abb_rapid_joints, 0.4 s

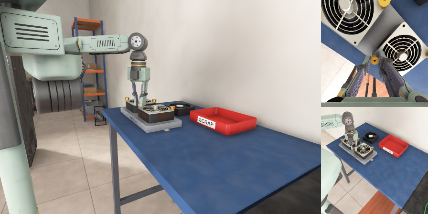R joints -82 109 70 129 62 92 -76, 554 65 92, 0 0 -100, 42 -91 0, 20. Torso joints 578. Base. Camera 95 -542 255, 68 70 -24, 72 -69 1
MoveAbsJ [-81.9,109.2,69.8,129.4,62.3,92.4,-76.3], vmax, fine, tool0;
g_MoveTo 20.1;
Set_torso [578.0];
Set_base [0.0,0.0,0.0];

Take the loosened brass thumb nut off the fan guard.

MoveAbsJ [-82.2,110.7,70.0,129.0,61.2,91.6,-132.3], vmax, fine, tool0;
g_MoveTo 10.6;
Set_base [0.0,0.2,0.0];
